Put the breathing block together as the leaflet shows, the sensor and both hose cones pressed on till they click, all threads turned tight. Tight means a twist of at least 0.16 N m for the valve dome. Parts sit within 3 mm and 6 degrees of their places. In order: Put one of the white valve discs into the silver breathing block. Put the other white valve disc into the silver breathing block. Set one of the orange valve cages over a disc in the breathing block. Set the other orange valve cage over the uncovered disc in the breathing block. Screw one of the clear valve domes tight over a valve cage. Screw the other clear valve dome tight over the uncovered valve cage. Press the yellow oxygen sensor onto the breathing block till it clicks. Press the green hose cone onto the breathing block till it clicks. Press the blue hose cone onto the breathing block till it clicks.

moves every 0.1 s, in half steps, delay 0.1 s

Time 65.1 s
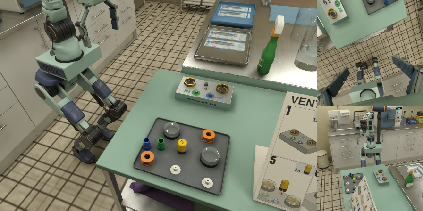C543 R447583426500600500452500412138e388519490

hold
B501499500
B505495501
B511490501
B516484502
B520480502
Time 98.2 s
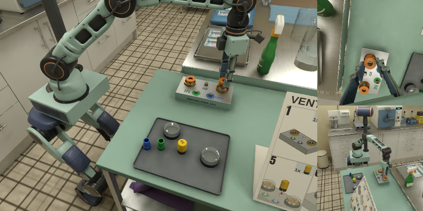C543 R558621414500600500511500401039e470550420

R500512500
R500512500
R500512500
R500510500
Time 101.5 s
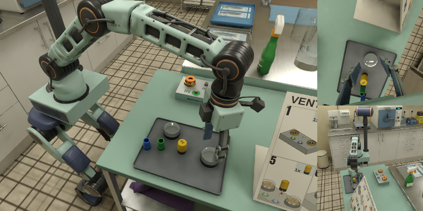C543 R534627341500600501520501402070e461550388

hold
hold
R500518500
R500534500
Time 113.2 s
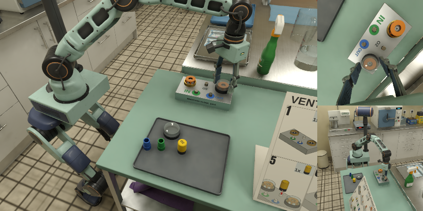C543 R558628414500600500440500580067e472552432

R500500500499392502500
R501500498500392500500
R500500500500390500500
R500500500499390502500
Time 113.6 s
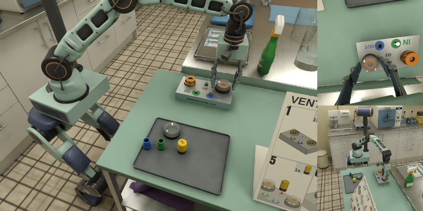C543 R558628414501600500401501511067e471551428

R500502500499390502500
R500502500500392500500
R500500500500390500500
R500498500499388502500
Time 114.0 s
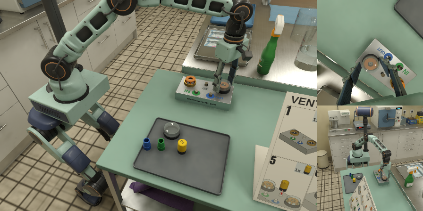C543 R558628414501600500425500434067e471550424

R500500500499392502500
R500500500499390502500
R499500497500390500500
R500500500500390500500
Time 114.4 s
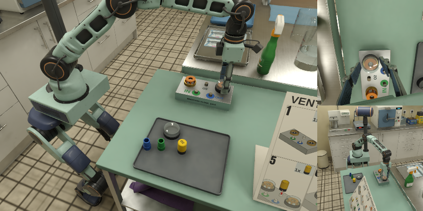C543 R558628414500600500498500400067e471550420

R500500500500390500500
R500500500499390502500
R500502500499390502500
R500502500500390500500
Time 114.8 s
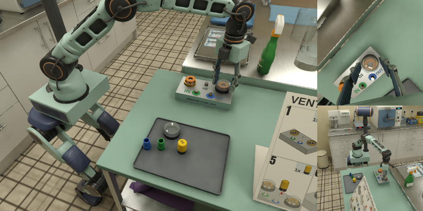C543 R558628414500600500572500431067e471550416

R500500500500390500500
R500500500500392500500
R500500500500392500500
R500500500500390500500
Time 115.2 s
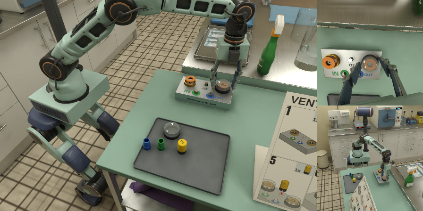C543 R558628414500600500600500507067e471551412

R500500500498392499500
R500500500498392499500
R500500500499392502500
R500502500499392502500
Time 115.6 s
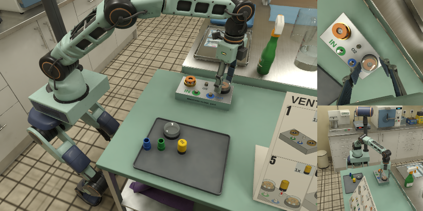C543 R558628414501600500563500578067e471552408

R500502500500420500500
R500498500500464500500
R500500500500492500500
R501500503500500500487
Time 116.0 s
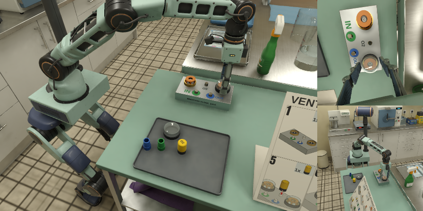C543 R558628414500600500521500598067e471554405

hold
R500500500
hold
hold
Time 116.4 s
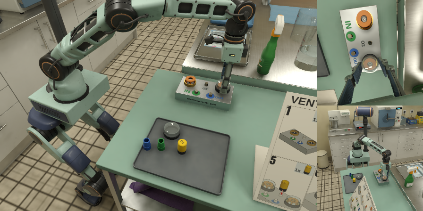C543 R558628414500600499521501598057e471554405

hold
R499502502503546499500
R499502502503592499500
R499502502500608500500
R501502503500610500500
